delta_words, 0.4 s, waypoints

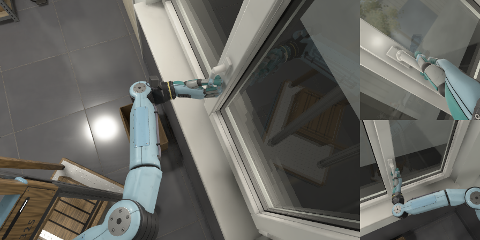R 139 693 368, 64 -9 76, 76 -1 -65, 0, tips 64 97 79, 23 78 104, 5 77 108, -13 83 107, -32 69 91. Camera 2083, 5 96 28, 100 -5 0

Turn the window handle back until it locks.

R left 9 down 6 near 37 tipnear 2 ccw 1 tipright 1t501498502i501502500m499532503r500497498l500500500
